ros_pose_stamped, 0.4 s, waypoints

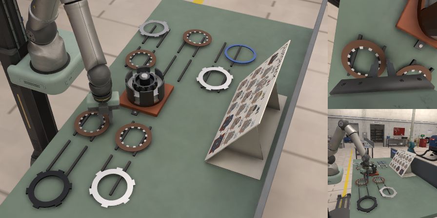R 395 -181 21, 0 0 -100, 87 49 0, 22. Base. Camera 1010 -1057 1178, -28 63 -73, 92 39 -1
pose: {position: {x: 0.3950, y: -0.1809, z: 0.0207}, orientation: {x: -0.505, y: -0.863, z: 0.001, w: 0.000}}
gripper: {position: 0.0218}
base: {forward: 0.0000, left: 0.0000, turn_left: 0.000}

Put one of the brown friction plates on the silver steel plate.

pose: {position: {x: 0.4479, y: -0.0904, z: 0.1214}, orientation: {x: -0.505, y: -0.863, z: -0.017, w: -0.010}}
gripper: {position: 0.0146}
